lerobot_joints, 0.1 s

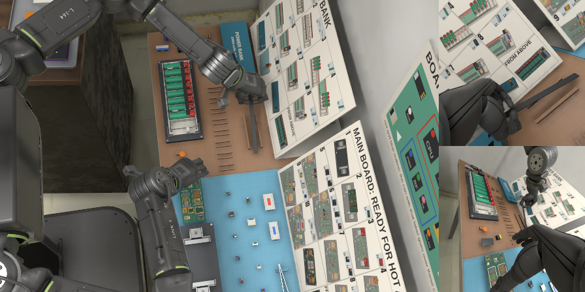R joints 83 29 -102 124 41 -63 68, 412 27 935, 0 0 -100, 76 65 0, 81, tips 13 -10 103, 18 89 104, 3 90 105, -10 90 102, -24 88 86. L joints 92 43 -116 87 59 -42 62, 619 226 901, -3 0 -100, -100 4 3, 1, tips 14 -29 90, 16 -48 91, 6 -37 54, -8 -35 48, -18 -35 44. Torso joints 747. Base. Camera 417 -417 2140, 7 39 -92, 99 -16 1
{"right_j1.pos": 82.6, "right_j2.pos": 29.1, "right_j3.pos": -101.9, "right_j4.pos": 124.2, "right_j5.pos": 41.1, "right_j6.pos": -62.9, "right_j7.pos": 67.8, "right_grip.pos": 100, "right_thumb_x.pos": 12.6, "right_thumb_y.pos": -10.4, "right_thumb_z.pos": 103.3, "right_index_x.pos": 17.7, "right_index_y.pos": 89.0, "right_index_z.pos": 104.3, "right_middle_x.pos": 3.4, "right_middle_y.pos": 89.6, "right_middle_z.pos": 105.3, "right_ring_x.pos": -10.5, "right_ring_y.pos": 89.9, "right_ring_z.pos": 102.2, "right_little_x.pos": -23.6, "right_little_y.pos": 87.9, "right_little_z.pos": 85.7, "left_j1.pos": 92.1, "left_j2.pos": 43.2, "left_j3.pos": -116.4, "left_j4.pos": 87.1, "left_j5.pos": 59.1, "left_j6.pos": -42.1, "left_j7.pos": 61.7, "left_grip.pos": 1, "left_thumb_x.pos": 14.4, "left_thumb_y.pos": -29.2, "left_thumb_z.pos": 90.2, "left_index_x.pos": 15.6, "left_index_y.pos": -47.7, "left_index_z.pos": 91.1, "left_middle_x.pos": 5.7, "left_middle_y.pos": -37.2, "left_middle_z.pos": 53.9, "left_ring_x.pos": -8.2, "left_ring_y.pos": -35.3, "left_ring_z.pos": 48.0, "left_little_x.pos": -18.4, "left_little_y.pos": -35.0, "left_little_z.pos": 43.6, "t1.pos": 747.5, "forward.pos": 0.0, "left.pos": 0.0, "turn_left.pos": 0.0}

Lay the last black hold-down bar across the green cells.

{"right_j1.pos": 82.5, "right_j2.pos": 29.1, "right_j3.pos": -101.9, "right_j4.pos": 124.1, "right_j5.pos": 41.0, "right_j6.pos": -62.9, "right_j7.pos": 67.8, "right_grip.pos": 100, "right_thumb_x.pos": 12.5, "right_thumb_y.pos": -10.3, "right_thumb_z.pos": 103.3, "right_index_x.pos": 17.8, "right_index_y.pos": 89.0, "right_index_z.pos": 104.3, "right_middle_x.pos": 3.3, "right_middle_y.pos": 89.6, "right_middle_z.pos": 105.3, "right_ring_x.pos": -10.6, "right_ring_y.pos": 89.9, "right_ring_z.pos": 102.2, "right_little_x.pos": -23.7, "right_little_y.pos": 87.8, "right_little_z.pos": 85.8, "left_j1.pos": 95.0, "left_j2.pos": 47.6, "left_j3.pos": -116.1, "left_j4.pos": 92.6, "left_j5.pos": 60.3, "left_j6.pos": -44.2, "left_j7.pos": 60.5, "left_grip.pos": 0, "left_thumb_x.pos": 15.0, "left_thumb_y.pos": -33.2, "left_thumb_z.pos": 88.2, "left_index_x.pos": 16.3, "left_index_y.pos": -43.7, "left_index_z.pos": 89.1, "left_middle_x.pos": 5.7, "left_middle_y.pos": -37.2, "left_middle_z.pos": 53.8, "left_ring_x.pos": -8.3, "left_ring_y.pos": -34.5, "left_ring_z.pos": 48.8, "left_little_x.pos": -18.1, "left_little_y.pos": -35.1, "left_little_z.pos": 43.5, "t1.pos": 748.8, "forward.pos": 0.0, "left.pos": 0.0, "turn_left.pos": 0.0}
